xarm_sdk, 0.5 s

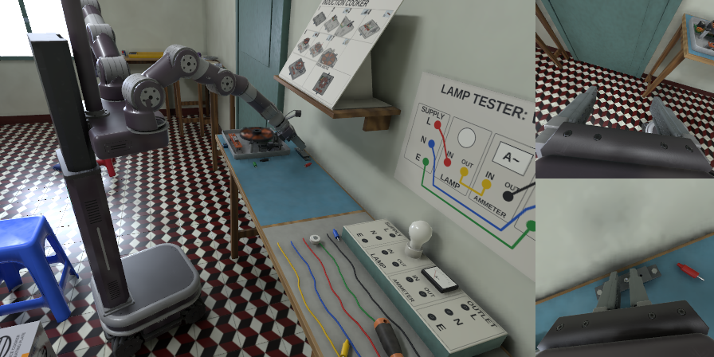R 706 -236 45, 61 -35 -71, -51 -86 -1, 20. L 216 505 141, 74 -13 -66, -19 -98 -2, 94. Base. Camera -214 -1205 603, 53 70 -49, 81 -58 5
right.set_servo_cartesian([706.2, -236.1, 44.5, -179.5, -45.1, -30.8])
right.set_gripper_position(178)
left.set_servo_cartesian([215.6, 504.8, 141.0, -178.7, -48.9, -11.7])
left.set_gripper_position(850)
base.move(0.0, 0.0, 0.0)

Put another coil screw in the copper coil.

right.set_servo_cartesian([712.9, -239.7, 33.7, -179.3, -45.3, -30.7])
left.set_servo_cartesian([215.5, 504.8, 141.0, -178.6, -48.9, -11.7])
base.move(-0.1, -0.1, 0.0)
